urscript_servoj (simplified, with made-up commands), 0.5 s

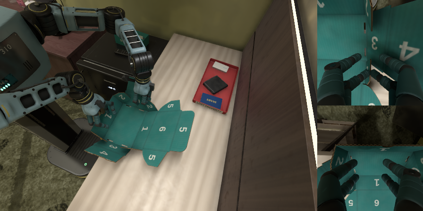R joints 115 6 -116 109 87 -62 9, 416 41 941, 33 3 -95, -7 100 1, 51, tips 18 -33 131, 19 34 131, -19 34 131, -19 -33 131. L joints 79 45 -80 92 -96 90 140, 514 196 932, 0 -5 -100, -6 100 -5, 35, tips 19 26 131, 19 -26 131, -19 -7 127, -19 7 127. Torso joints 694. Base. Camera 711 -170 1534, -17 51 -84, 93 37 4
right: servoj([2.0046, 0.1009, -2.0255, 1.8964, 1.5155, -1.0897, 0.1496])
right: rq_move(138)
right: set_thumb([0.018, -0.033, 0.131])
right: set_index([0.019, 0.034, 0.131])
right: set_middle([-0.019, 0.034, 0.131])
right: set_ring([-0.019, -0.033, 0.131])
left: servoj([1.3790, 0.7770, -1.4015, 1.6012, -1.6699, 1.5692, 2.4375])
left: rq_move(175)
left: set_thumb([0.019, 0.026, 0.131])
left: set_index([0.019, -0.026, 0.131])
left: set_middle([-0.019, -0.007, 0.127])
left: set_ring([-0.019, 0.007, 0.127])
set_torso([0.694])
set_base([0.000, 0.000, 0.0000])

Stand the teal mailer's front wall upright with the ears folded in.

right: servoj([2.0468, 0.0104, -2.0472, 2.1042, 1.3498, -1.1132, 0.5040])
right: set_thumb([0.018, -0.034, 0.131])
left: servoj([1.3795, 0.7737, -1.4022, 1.5964, -1.6707, 1.5697, 2.4365])
left: set_index([0.019, -0.025, 0.131])
left: set_middle([-0.019, 0.005, 0.120])
left: set_ring([-0.019, -0.006, 0.120])
set_base([0.000, 0.000, -0.0002])
